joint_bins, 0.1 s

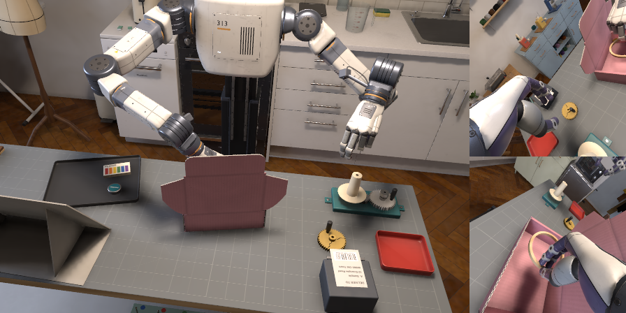R joints 75 28 -89 87 103 -55 -46, 522 -7 980, 0 -1 -100, -9 100 -1, 1, tips 15 36 124, 24 50 125, 6 53 125, -11 43 56, -22 42 51. L joints 20 51 9 116 67 -90 -4, 501 361 1132, 8 -4 -100, -90 42 -9, 35, tips 16 -22 124, 24 -72 125, 7 -72 125, -10 -40 66, -22 -39 59. Torso joints 802. Base. Camera 1390 142 1802, -77 -8 -63, -13 99 2

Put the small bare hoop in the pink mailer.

131 127 125 127 132 128 126 0 128 128 128 128 128 128 128 128 128 128 128 128 128 128 128 130 128 127 129 128 127 129 92 128 128 128 128 128 128 128 128 128 128 128 128 128 128 128 126 128 128 128
